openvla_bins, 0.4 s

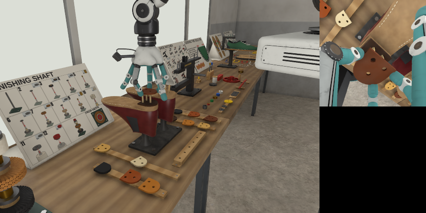R -40 -58 781, 0 93 37, 64 -29 71, 56, tips 0 -35 146, 95 -31 143, 22 30 146, -21 29 146, -97 -32 142. Camera 464, -1 -93 -37

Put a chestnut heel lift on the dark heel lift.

128 137 132 131 131 129 67 128 128 128 128 128 128 128 128 128 128 128 128 128 128 128
